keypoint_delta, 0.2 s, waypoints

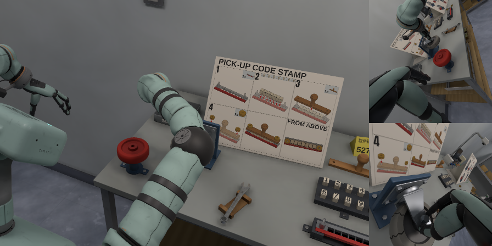R 29 700 858, -1 100 0, 99 1 -10, 10, tips 13 23 104, 13 56 106, 6 37 61. L -373 626 865, 0 100 -1, -96 0 -27, 81, tips 13 10 103, 18 -89 104, 3 -90 105. Base. Camera 1682, 2 60 80, 100 -3 0

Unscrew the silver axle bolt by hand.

R499496500500500507506500494t500500500i501498500m500500502 L500500499501500500501499502t500500500i500500500 B500500500
